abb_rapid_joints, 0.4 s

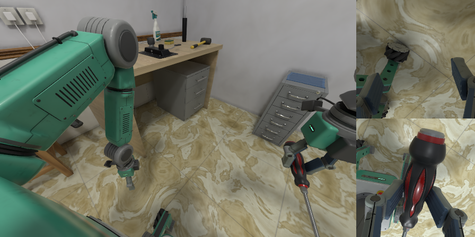R joints 126 39 70 125 115 78 -101, 366 -172 756, 0 0 -100, -1 -100 0, 30. L joints 113 4 -6 135 -11 22 126, 269 332 436, -1 0 -100, 85 53 0, 81. Torso joints 11. Base. Head 23 40. Camera 121 35 1024, 70 30 -65, 39 -92 0
T_ROB_R: MoveAbsJ [125.9,38.8,70.2,125.4,114.8,77.8,-100.6], vmax, fine, tool0;
T_ROB_R: g_MoveTo 29.5;
T_ROB_L: MoveAbsJ [113.3,3.8,-6.3,135.2,-10.7,22.2,125.7], vmax, fine, tool0;
T_ROB_L: g_MoveTo 81.2;
Set_torso [11.1];
Set_base [0.0,0.0,0.0];
Set_head [23.0,40.1];

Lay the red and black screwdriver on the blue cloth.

T_ROB_R: MoveAbsJ [126.0,38.7,70.3,125.5,114.9,77.9,-100.4], vmax, fine, tool0;
T_ROB_R: g_MoveTo 0.0;
T_ROB_L: MoveAbsJ [113.2,3.9,-6.4,135.4,-10.8,22.6,125.6], vmax, fine, tool0;
Set_base [64.3,-49.8,-14.1];
